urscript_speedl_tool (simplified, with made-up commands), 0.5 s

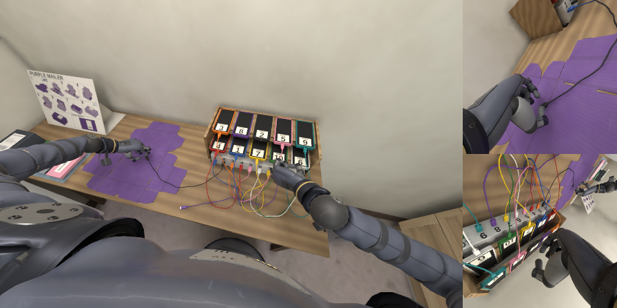R 195 462 283, 35 26 90, -88 43 21, 6, tips 18 32 106, 18 62 108, 6 44 74, -10 40 66, -21 39 59. L -446 650 436, 4 100 6, -79 6 -61, 9, tips 17 -29 106, 18 -65 108, 6 -43 74, -10 -40 66, -21 -39 60. Base. Head 14 55. Camera 690, 0 82 57, 100 0 0

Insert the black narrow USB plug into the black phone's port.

right: speedl(in_tool([0.000, 0.000, 0.000, 0.00, 0.00, 0.00]), a=5)
right: rq_move(237)
right: set_thumb([0.000, 0.000, 0.000])
right: set_index([0.000, 0.000, 0.000])
right: set_middle([0.000, 0.000, 0.000])
right: set_ring([0.000, 0.000, 0.000])
right: set_little([0.000, 0.000, 0.000])
left: speedl(in_tool([-0.010, 0.010, 0.014, 0.01, 0.03, -0.03]), a=5)
left: rq_move(230)
left: set_thumb([0.000, 0.000, 0.000])
left: set_index([0.000, 0.000, 0.000])
left: set_middle([0.000, 0.000, 0.000])
left: set_ring([0.000, 0.000, 0.000])
left: set_little([0.000, 0.000, 0.000])
set_base([0.000, 0.000, 0.000])
set_head([0.00, 0.00])
